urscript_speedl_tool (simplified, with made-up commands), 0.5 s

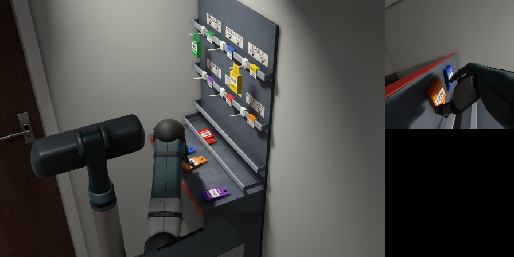R -65 1238 1561, 49 78 38, -60 -1 80, 45, tips 15 5 124, 15 88 126, 6 44 74. Base. Camera 1287, -2 57 82, 100 3 0

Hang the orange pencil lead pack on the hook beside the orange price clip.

speedl(in_tool([0.000, 0.000, 0.000, 0.00, 0.00, 0.00]), a=5)
rq_move(136)
set_thumb([0.000, 0.000, 0.000])
set_index([0.000, 0.000, 0.000])
set_middle([0.000, 0.000, 0.000])
set_base([0.003, 0.000, 0.002])
